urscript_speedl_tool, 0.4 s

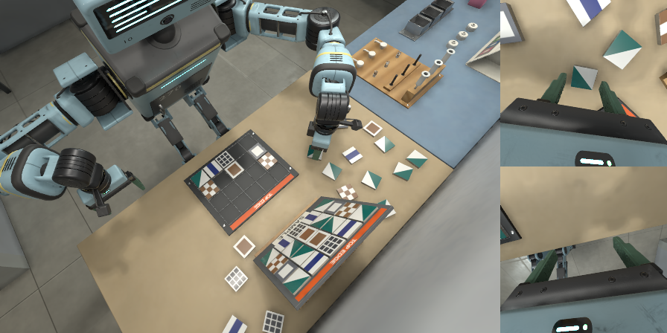R -417 685 236, 0 100 0, -76 0 -65, 105. L 175 734 414, 1 100 0, -31 0 -95, 62. Base. Camera 774, -6 90 43, 100 7 0

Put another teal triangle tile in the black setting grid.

speedl(in_tool([0.000, 0.000, 0.000, 0.00, 0.00, 0.00]), a=5) # right
rq_move(13) # right
speedl(in_tool([0.002, 0.003, 0.043, 0.00, 0.00, -0.06]), a=5) # left
rq_move(111) # left
set_base([0.000, 0.000, 0.000])
